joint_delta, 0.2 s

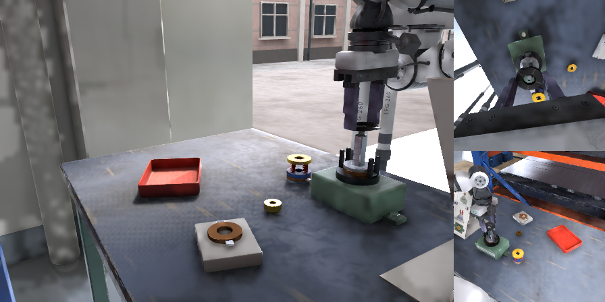R joints -67 104 72 119 68 98 51, 633 29 165, 0 0 -100, 96 -29 0, 53. Torso joints 564. Base. Camera 1257 249 311, -72 -63 -30, -65 76 -3

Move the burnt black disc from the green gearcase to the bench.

R542526487469475510479495 B500500500
